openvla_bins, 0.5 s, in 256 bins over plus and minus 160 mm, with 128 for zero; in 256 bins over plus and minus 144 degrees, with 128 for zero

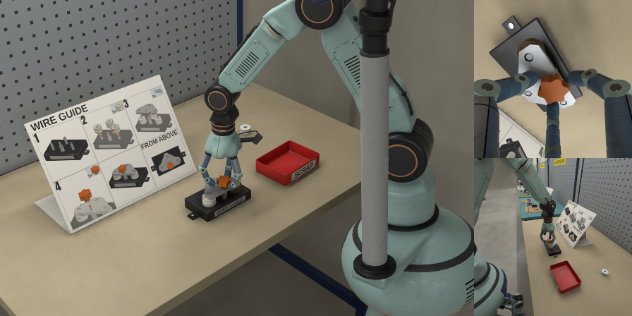R -35 57 1710, 0 85 53, -32 50 -80, 45, tips 0 -30 146, 26 15 146, -27 15 147. Base. Camera 1046, -1 -85 -53

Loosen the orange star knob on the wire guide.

128 128 128 128 174 157 82 128 128 128 128 128 128 128 128 128 128 128 128
